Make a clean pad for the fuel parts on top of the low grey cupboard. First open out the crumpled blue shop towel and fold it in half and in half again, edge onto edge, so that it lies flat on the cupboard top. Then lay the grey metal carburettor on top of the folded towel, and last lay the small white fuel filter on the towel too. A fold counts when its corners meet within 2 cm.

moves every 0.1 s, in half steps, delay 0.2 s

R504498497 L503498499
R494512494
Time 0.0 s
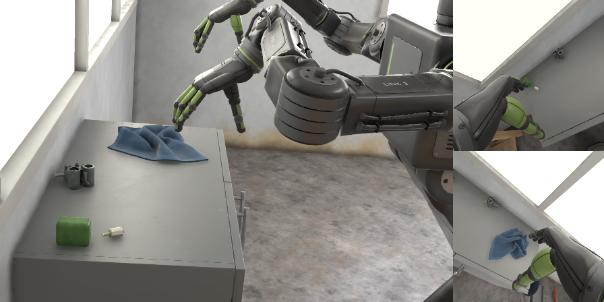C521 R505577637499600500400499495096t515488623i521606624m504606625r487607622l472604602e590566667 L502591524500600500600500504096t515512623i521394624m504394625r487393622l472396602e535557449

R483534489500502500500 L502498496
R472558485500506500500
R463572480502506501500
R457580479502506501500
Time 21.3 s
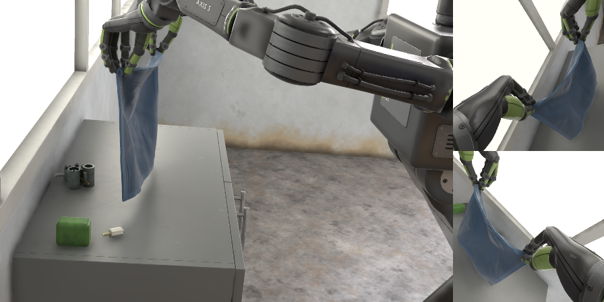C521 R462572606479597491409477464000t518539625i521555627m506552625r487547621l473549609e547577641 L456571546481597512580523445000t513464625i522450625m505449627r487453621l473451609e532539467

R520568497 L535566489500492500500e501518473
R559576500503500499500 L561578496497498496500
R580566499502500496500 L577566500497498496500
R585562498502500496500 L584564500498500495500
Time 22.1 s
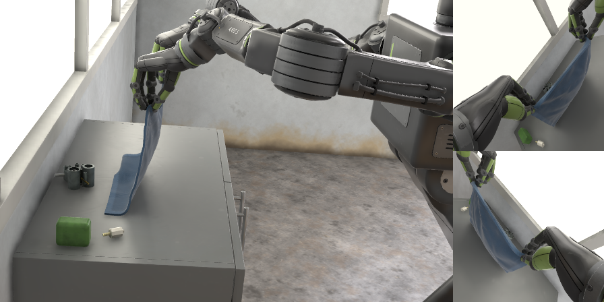C521 R475592606480597490413478456000t518539625i522555627m506552625r487547621l473549609e564588650 L475591543480598510587522456000t513464625i522450625m505449627r487453621l473451609e534545455

R573572498503500495500 L571574499
R574572497503500495500 L573574498497500496500
R573572498503498495500 L573574498497500494500
R573572498503498495500 L572572497497500494500e499540506
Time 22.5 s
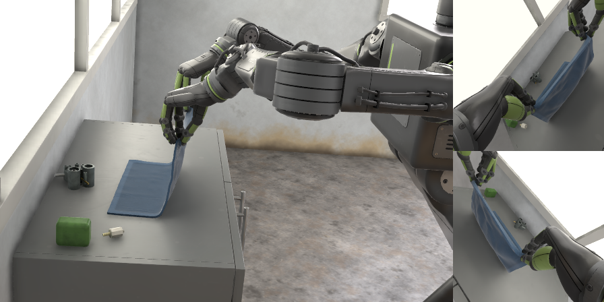C521 R492611605484598493412483456000t518539625i522555627m506552625r487547621l473549609e585590658 L492609543485598508588517455000t513464625i522450625m505449627r487453621l473451609e534554452

R573572498503500495500 L572572497497500494500e500544509
R574572497504500493500 L573572498497500494500e502552510
R576570498504500493500 L573572498e503554511
R578568499504500493500 L576570498497500496500e504552514
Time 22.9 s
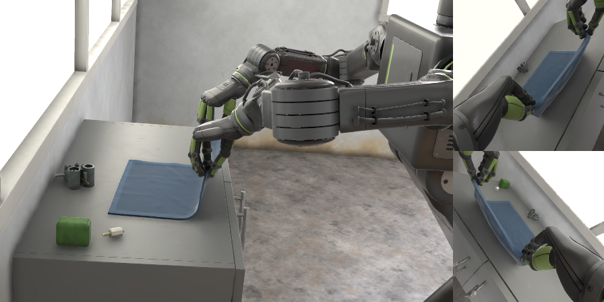C521 R506625605487599494412486455000t518539625i522555627m506552625r487547621l473549609e596588661 L506623543488599506588513455000t513464625i522450625m505449627r487453621l473451609e534561453

R578560499504500493500 L576560498497500494500e505548516
R569540498503500495500 L569540498e503536515
R556520498502500496500 L556520498497500496500
R532508499 L530508498
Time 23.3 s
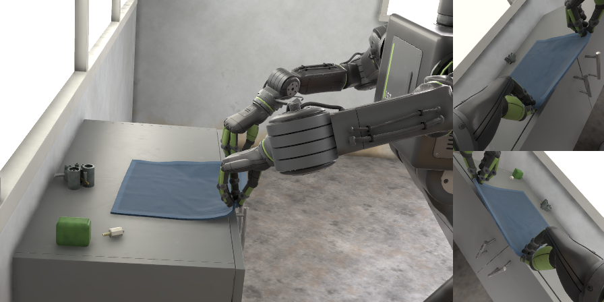C521 R523640605492600496411491455000t518539625i522555627m506552625r487547621l473549609e611589661 L522638543492600504589509455000t513464625i522450625m505449627r487453621l473451609e535573455

R510500498501500498500 L510502498
hold
hold
hold
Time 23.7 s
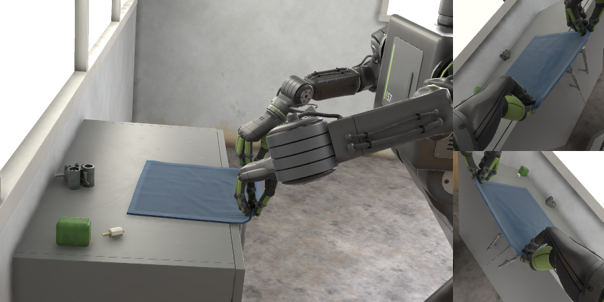C521 R530643605493600497411493455000t518539625i522555627m506552625r487547621l473549609e617588660 L530641543494600503589507455000t513464625i522450625m505449627r487453621l473451609e535576457

R501494498 L499492497
R489474499499500502500 L488472498502500501500
R473452499498500504500 L471450498503500504500
R460434499497500505500 L460434499503500506500e492450485
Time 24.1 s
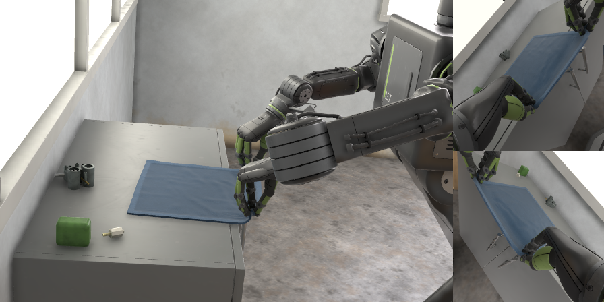C521 R530642605494600497411493455000t518539625i522555627m506552625r487547621l473549609e617588660 L530641543494600503589507455000t513464625i522450625m505449627r487453621l473451609e535576457

R453426500497500505500 L451426499503502506500
R444432499497500505500 L440432497503502506500
R435446499496502507500 L431446497503500506500
R425470501497502510500 L421468499504500509500e500476491
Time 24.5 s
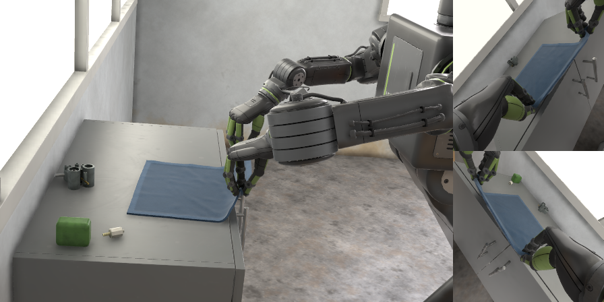C521 R520628606490599495411489455000t518539625i522555627m506552625r487547621l473549609e606581664 L519626543490599505588512454000t513464625i522450625m505449627r487453621l473451609e534564453

R419490502496500512500e448530488 L414488499506500510500e500490496
R418504501494500511500 L412504499506502510500e501504498
R419514500495500509500 L415512498504502509500e500514504
R426522499497500510500 L422522497504500509500e499522511
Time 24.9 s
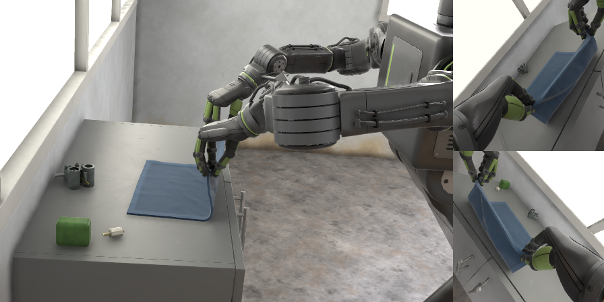C521 R505623606484598493412483456000t518539625i522555627m506552625r487547621l473549609e596582664 L504621543485598508587517454000t513464625i522450625m505449627r487453621l473451609e534561452

R436530497498502508500 L431532497505500507500e499522511
R446536499499502506500 L445540498504500505500
R454540501499500506500 L454542498502500505500
R461542502 L462546500
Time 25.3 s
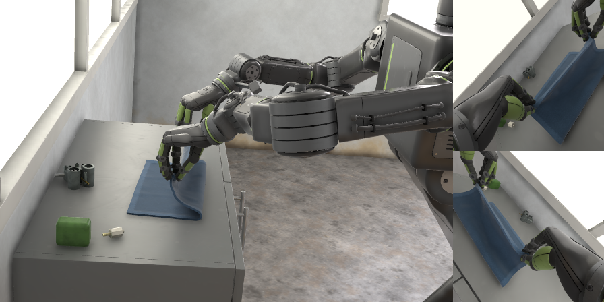C521 R487629606479597489413476458000t518539625i522555627m506552625r487547621l473549609e585596655 L484627543479597511586524455000t513464625i522450626m505449627r487453621l473451609e534566454

R466544500498500504500 L466544500503500504500
R469540499 L470542497
R474534498 L474536498501500503500
R485518499 L485520499
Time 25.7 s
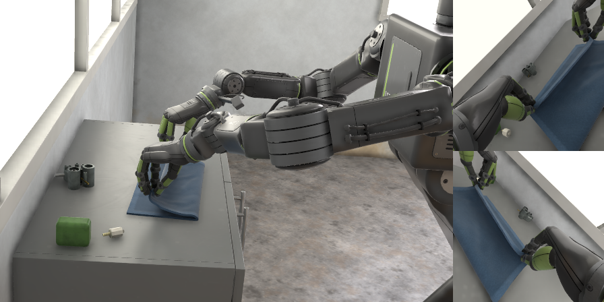C521 R479637606476596488413474458000t518539625i522555627m506552625r487547621l473549609e581601650 L476636544477597512585526455000t513464625i522450626m505449627r487453621l473451609e534571457

hold
hold
L504498497
hold
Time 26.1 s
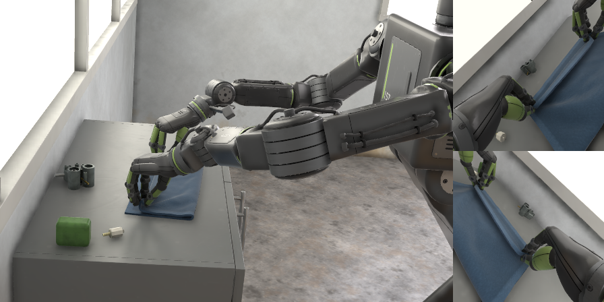C521 R475642606476596488414473458000t518539625i522555627m506552625r487547621l473549609e578603647 L472641544476596513585527455000t513464625i522450626m505449627r487453621l473451609e534575460

hold
hold
L501498498
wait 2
R501496498t502537480i497475489m499489495
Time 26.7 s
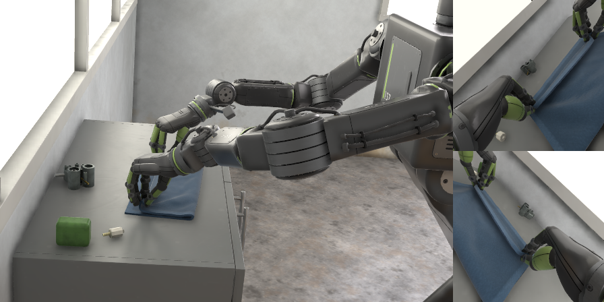C521 R475642606476596488413473458000t518539625i522555627m506552625r487547621l473549609e579603647 L472641544476596513585527455000t513464625i522450626m505449627r487453621l473451609e534575460

Rt500526487i498484493m498496497r499506501l498506501 L501496498t505474489i498509496m499503496r499491502l497492502
R499494497t498502497i499502498m498509499r499514501l498513501 L499494497t503502498i500486501m499486499r499479502l496480503
R496492498t497485499i499514499m499517500r499522501l499519500 L496492498t502525500i500471501m499473500r499471501l500467500
R494492499499500502500t497481500i500516499m500517500r500515500l501515499 L494492499t503531500i499470499m500471499r500474499
R489494499t498482501i500514499m500512501r501509499 L489492499t501524500i499479498m500482499r501485498
R485494499t500493500i500505499m500504500r501505499l501507499 L485492499t500509499m500492499r501492499l502494498e494488511
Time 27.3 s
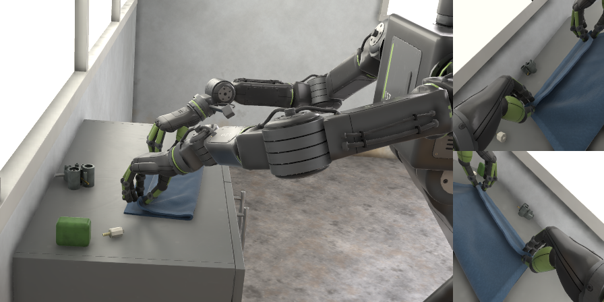C521 R474642606476596488413473458008t517538623i521560626m504561625r486561622l471562610e578603647 L471640543476596513585527455017t515468624i522437627m504435626r486433623l469431612e534575460

R485488499 L485488499t500501500i500498500l501497499e494486511
R501470498500492500500t500501500i500499500 L502470501e496480498
R522450498500484500500l500501500 L522452493l500499500e500470479
R534446496503474499500 L538444471500504500500e506464455
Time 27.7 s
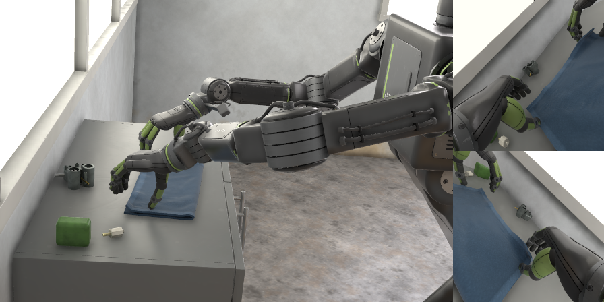C521 R471640606475596488414472458035t515522624i521572625m504572625r487571621l472573609e575603646 L468639544476596513585527455059t515491624i521416625m504417625r487417622l473415609e533573461

R536456492504468497500 L545450445499506497500e514458435
R524474488502464496500 L537468418497510494500e525452420
R511490488502464496500 L526484400496512491500e532454419
R504498488503466495500 L521490393496512491500e536452424
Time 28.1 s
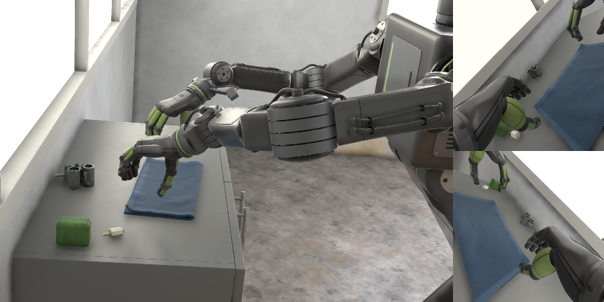C521 R476631606478597485422474443034t515522624i521572625m504572625r487572621l472574609e576597651 L475629538477596513584527453059t515490625i521417626m504417625r487416622l473414609e535565452

R504498488505466496500 L521490393495512493500
R505500491504464497500 L520490399495512493500
R506498494504464497500 L520488408495512493500
R506502497506464497500 L517492418497510494500
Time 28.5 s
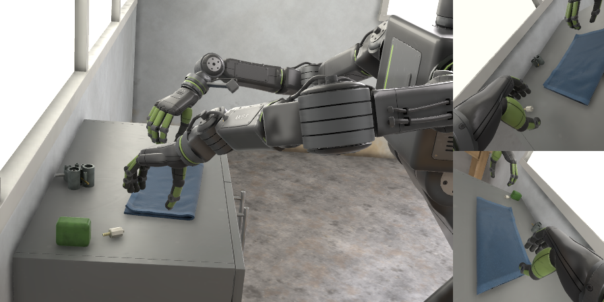C521 R478630603486598483439478424034t515522624i521572625m504572625r487572621l472574609e570597649 L480627516483598511581520445059t515490625i521417626m504417625r487416622l473414609e543555435

R504504500506464497500 L514492431497508494500e528464472
R504506505505464498500 L513494441496506495500e524480476
R504508505505464498500 L512494448497506496500e523488478
R506508506505464498500 L513496450497506496500e524502476
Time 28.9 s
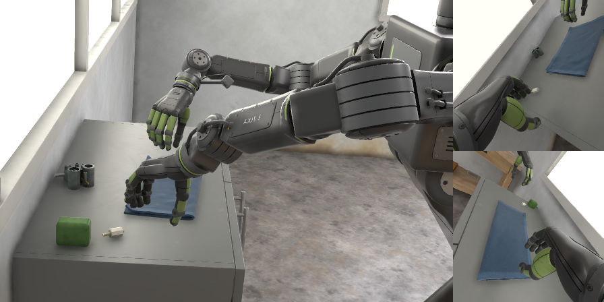C521 R479631603493598484462482409034t515522624i521572625m504572625r487572621l472574609e562596644 L483625498488599509577515438059t515490625i521417626m504417625r487416622l473414609e551546426

R506506506505466498500 L511494454497506496500e528510472
R506504506504470500500 L509494462
R504504505504478500500 L509498471498504499500
R504500502503488499500 L506498485
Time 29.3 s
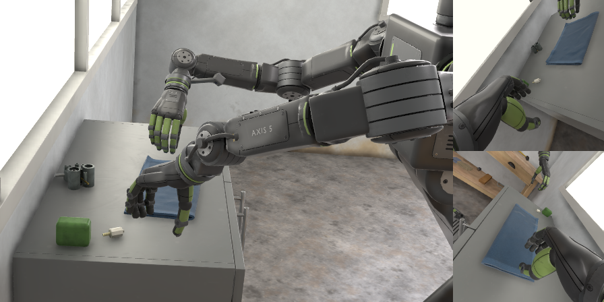C521 R480633604498599486487486402034t515522624i521572625m504572625r487572621l472574609e555593639 L485624487491599508575512435059t515490625i521417626m504417625r487416622l473414609e557545420

R504498502
hold
R502498501
L503498499
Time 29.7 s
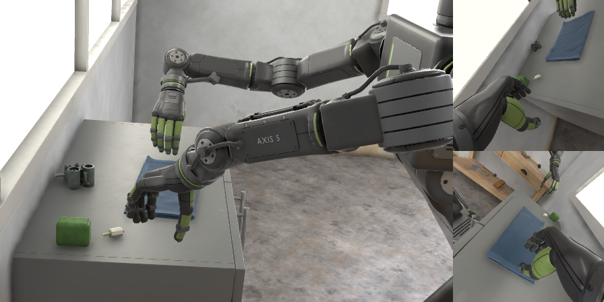C521 R481634605500599488498488401034t515522624i521572625m504572625r487572621l472574609e552592637 L486624483492599507574511433059t515490625i521417626m504417625r487416622l473414609e560546418

hold
R500508504
R498528517
R496542520
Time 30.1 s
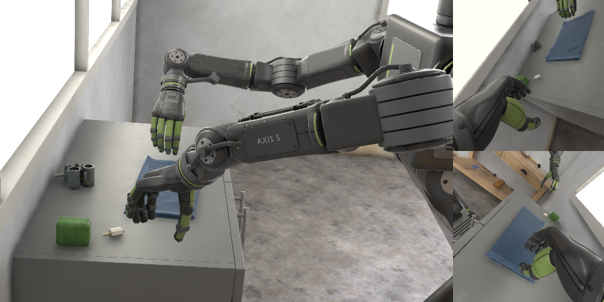C521 R481634605500599488498488401034t515522624i521572625m504572625r487572621l472574609e552592637 L486624483492599507574511433059t515490625i521417626m504417625r487416622l473414609e560547418

R498544512
R500538504
R502528501
R503516499
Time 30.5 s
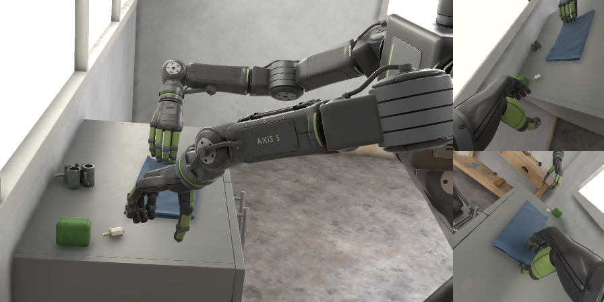C521 R479643609500599487498487401034t515522624i521572625m504572625r487572621l472574609e550593635 L486624483492599507574511433059t515490625i521417626m504417625r487416622l473414609e560547418

hold
hold
Rt499499501
R504514500
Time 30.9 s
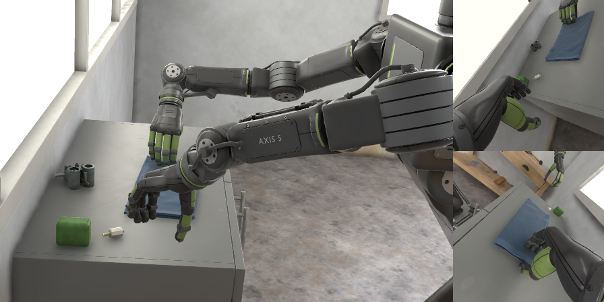C521 R479644609499599488498488401034t516523624i521572625m504572625r487572621l472574609e550594634 L486624483492599507574511433059t515490625i521417626m504417625r487416622l473414609e560547418

R504514500500500500500t499503500i500496500m500496500r500496500l500494500
R505514498504500500500t499503500
Rt499503500i500496500m500496500r500496500l500495500
Rt499503500i500496500m500496500r500496500l500495500
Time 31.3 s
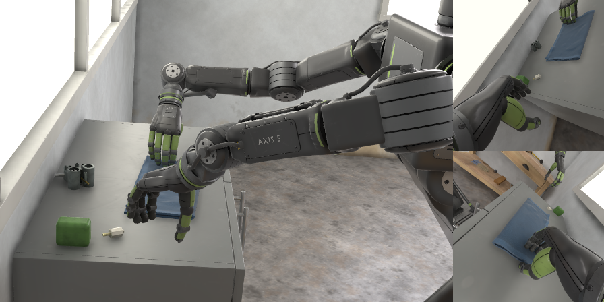C521 R479644609499599490498490401031t516524624i521570625m504570625r487570621l472571609e550593634 L486624483492599507574511433059t515490625i521417626m504417625r487416622l473414609e560547418

R504512500t499504500i500496500m500496500r500496500l500495500
R504512500496500498500t499500500i500496500m500496500r500496500l500495500
R504512500494500499500i500495500m500496500r500495500l500495500
Ri500495500m500496500l501495500
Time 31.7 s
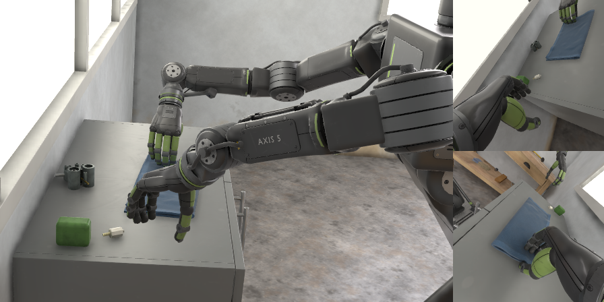C521 R479644609499600491498491400027t516524624i521566625m504566625r487565621l472564609e550594634 L486624483492599507574511433059t515490625i521417626m504417625r487416622l473414609e560547418

R504514500496500500500i500495500m500496500r500495500l501495500
Ri500495500m500496500r500495500l500495500
R504514500496500498500i500494500m500496500r500495500l500496500
Ri500494499m500496500r500495500l500495500
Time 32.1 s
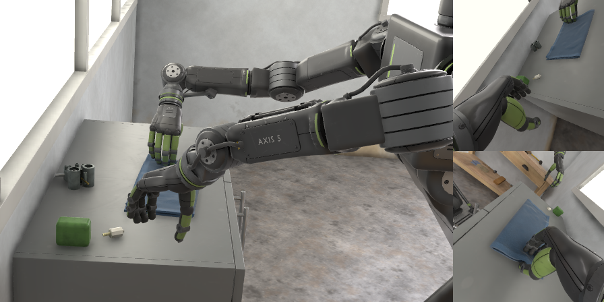C521 R479644609499599488498488401023t516523624i521561626m504561625r487559621l473558609e550594634 L486624483492599507574511433059t515490625i521417626m504417625r487416622l473414609e560547418

Ri500494499m500496500r500495500l500495500
Ri500494499m500496500r500495500l500495500
Ri500495500m500496500r500495500l500496500
Ri500495500m500496500r500495500
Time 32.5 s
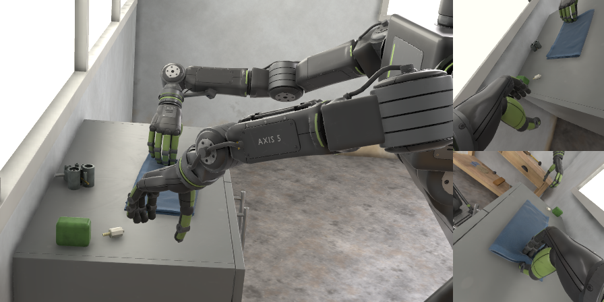C521 R479644609499599487498487401017t516523624i521555625m504556625r487553622l472552609e549594634 L486624483492599507574511433059t515490625i521417626m504417625r487416622l473414609e560547418

R504508500i500495499m500496500r500496500
R506498501i500495498m500496500
R505482498m500496500
R503462490i500498500m500496501
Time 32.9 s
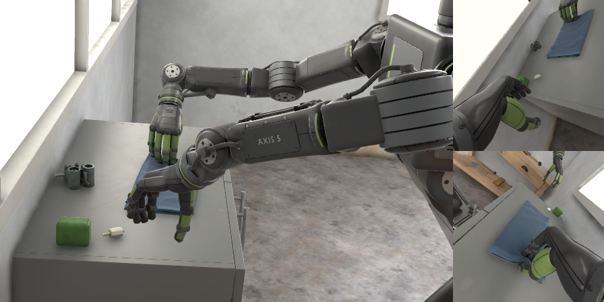C521 R479644609500599487498487401013t516522624i521549625m504551625r487548622l472549609e549594634 L486624483492599507574511433059t515490625i521417626m504417625r487416622l473414609e560547418

R502450483t500513499i499499500m500500499
R504452480t502527493i499491496m500497497
R503464486t504538486i498484492m500493495
Rt504535484i497481491m501491496
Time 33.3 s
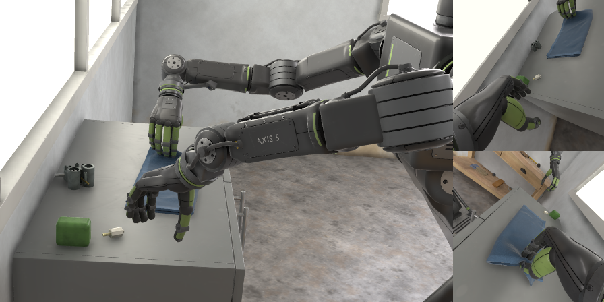C521 R479637606500599487498487401005t515528624i521548625m504548625r487547622l472549609e550593635 L486624483492599507574511433059t515490625i521417626m504417625r487416622l473414609e560547418

R501494498m501491496
Rt504534484i497479489m501490495
R503498499t504535484m500489495
Rt504536483
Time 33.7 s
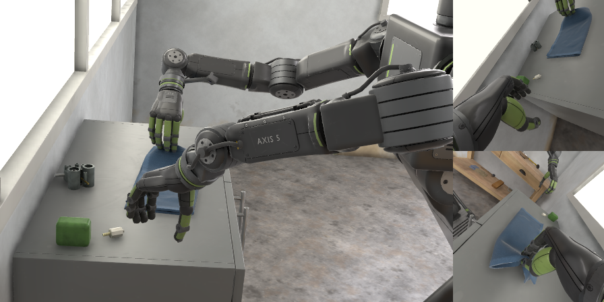C521 R479634605500599486498486401000t515533624i522548625m503547624r487547622l472549609e550592636 L486624483492599507574511433059t515490625i521417626m504417625r487416622l473414609e560547418

hold
R504498502
hold
hold
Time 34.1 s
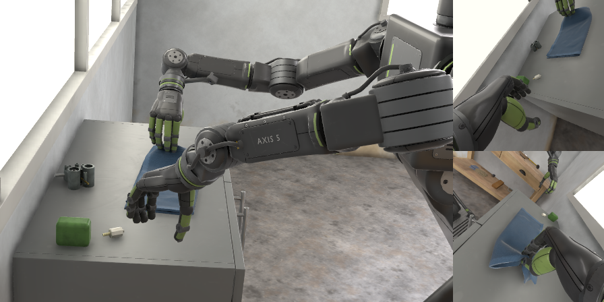C521 R479634605500599486498486401000t515534624i521549625m505548625r487547622l472549609e550592636 L486624483492599507574511433059t515490625i521417626m504417625r487416622l473414609e560547418

R503498499
hold
R502496496
R501480478
R500464457502502501500
R500456441
R499456434500502500500e487492491
